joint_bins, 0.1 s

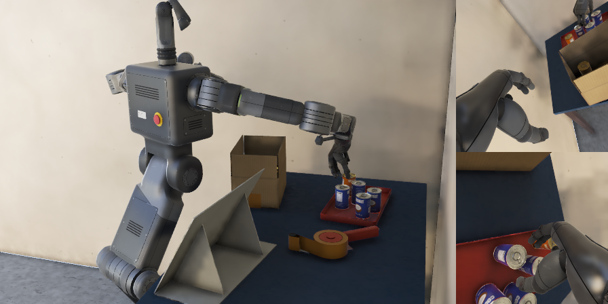R joints 70 61 -88 85 91 -49 -51, 498 -360 896, 11 -31 -94, 40 88 -24, 64, tips 15 7 124, 24 86 125, 6 86 125, -10 40 66, -22 39 59. L joints 53 74 -41 121 90 -58 -4, 418 246 1114, 13 -12 -98, -69 70 -17, 75, tips 15 -2 124, 24 -92 125, 6 -91 125, -10 -40 66, -21 -39 59. Torso joints 377. Base. Camera -1048 -1508 1592, 62 72 -30, 75 -66 -4

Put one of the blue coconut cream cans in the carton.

121 124 127 121 128 135 124 171 128 128 128 128 128 128 128 128 128 128 128 128 128 128 128 128 128 128 128 128 128 128 199 128 128 128 128 128 128 128 128 128 128 128 128 128 128 128 128 128 128 128
